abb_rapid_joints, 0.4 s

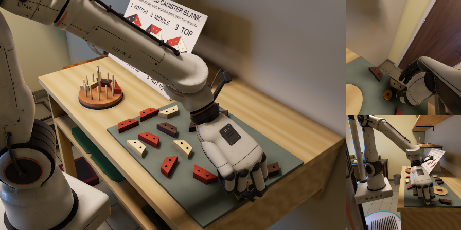R joints 45 -7 134 -62 43 90, 328 -388 44, 16 -5 -99, -27 -96 0, 34, tips 21 39 177, 34 95 178, 9 94 178, -14 57 93, -31 55 85. Torso joints 428. Base. Camera -276 -559 661, 70 42 -57, 52 -85 2
MoveAbsJ [44.7,-7.5,134.5,-61.6,43.2,90.1], vmax, fine, tool0;
g_MoveTo 34.2;
Set_thumb [21.4,39.1,176.9];
Set_index [34.2,94.7,178.4];
Set_middle [9.3,94.4,178.0];
Set_ring [-13.8,56.8,93.4];
Set_little [-30.6,55.2,84.7];
Set_torso [428.1];
Set_base [0.0,0.0,0.0];

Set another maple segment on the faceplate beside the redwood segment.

MoveAbsJ [44.8,-6.4,135.3,-63.3,41.6,93.2], vmax, fine, tool0;
g_MoveTo 22.5;
Set_thumb [21.5,46.1,176.0];
Set_index [33.2,87.6,178.1];
Set_middle [9.3,89.2,178.0];
Set_ring [-13.9,56.7,93.4];
Set_little [-30.0,55.6,84.3];
